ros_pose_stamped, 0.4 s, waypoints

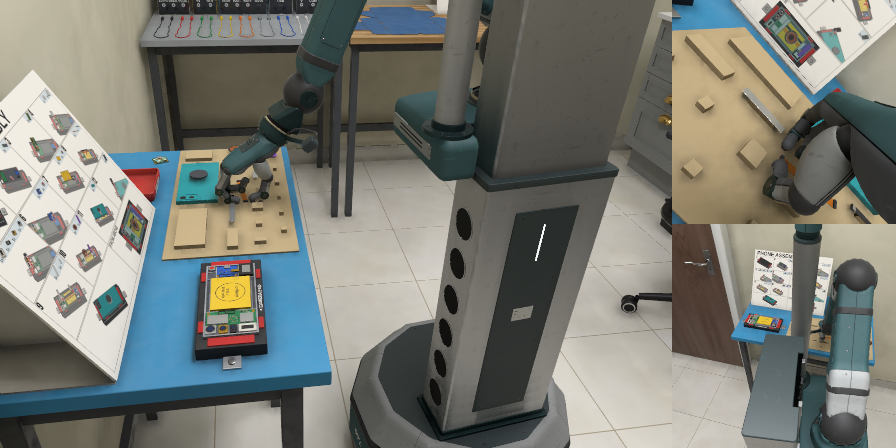R 37 527 0, 0 4 -100, -1 100 4, 6, tips 17 32 106, 18 62 108, 6 43 74. Base. Camera -912 637 542, 81 -25 -53, -28 -96 3
pose: {position: {x: 0.0372, y: 0.5270, z: -0.0002}, orientation: {x: 0.007, y: -1.000, z: -0.018, w: 0.000}}
gripper: {position: 0.0060}
thumb: {thumb_x: 0.0174, thumb_y: 0.0317, thumb_z: 0.1061}
index: {index_x: 0.0180, index_y: 0.0621, index_z: 0.1078}
middle: {middle_x: 0.0063, middle_y: 0.0433, middle_z: 0.0742}
base: {forward: 0.0000, left: 0.0000, turn_left: 0.000}

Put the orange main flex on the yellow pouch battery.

pose: {position: {x: 0.0390, y: 0.5273, z: -0.0011}, orientation: {x: 0.007, y: -1.000, z: -0.018, w: 0.000}}
thumb: {thumb_x: 0.0175, thumb_y: 0.0317, thumb_z: 0.1071}
index: {index_x: 0.0180, index_y: 0.0622, index_z: 0.1084}
middle: {middle_x: 0.0063, middle_y: 0.0434, middle_z: 0.0744}
